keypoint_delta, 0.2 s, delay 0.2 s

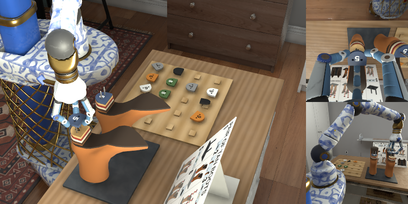R -234 836 879, 1 100 0, 80 -1 60, 40, tips 0 -27 146, 24 14 146, -24 14 146. Base. Camera 1100, -1 66 75, 100 2 0

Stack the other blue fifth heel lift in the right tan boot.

R500505500512500508488500490t500514495i481491491m520490491
